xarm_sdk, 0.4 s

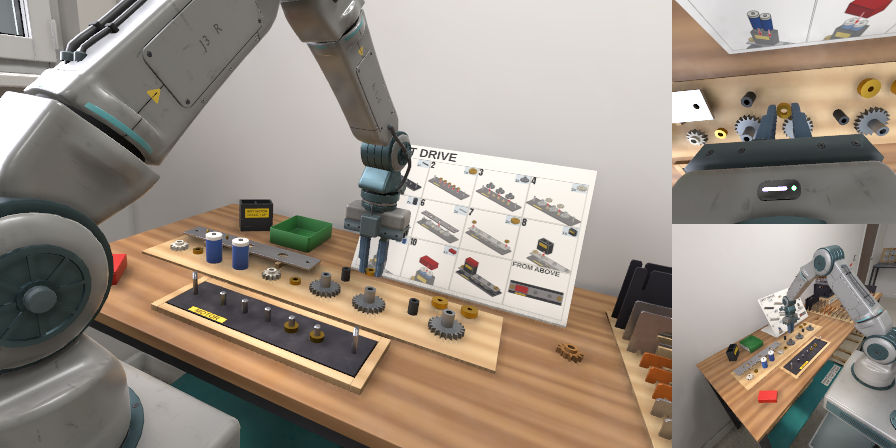R 596 -98 904, 1 0 -100, 0 -100 0, 21. Base. Camera -69 -311 1220, 87 38 -32, 43 -90 9
arm.set_servo_cartesian([596.0, -98.5, 903.8, 179.7, -0.4, -0.1])
arm.set_gripper_position(161)
base.move(0.0, 0.0, 0.0)

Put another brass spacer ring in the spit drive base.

arm.set_servo_cartesian([512.7, -59.5, 933.8, 179.7, -0.2, -0.1])
arm.set_gripper_position(90)
